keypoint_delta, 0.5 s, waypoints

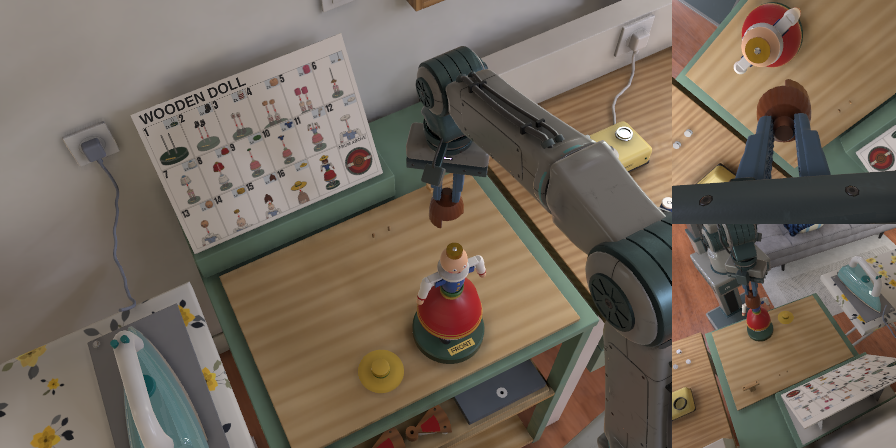R 85 830 616, 1 100 -1, -97 1 24, 17. Camera 1201, -8 82 56, 100 10 0

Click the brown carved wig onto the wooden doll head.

R500487473494500497508500500
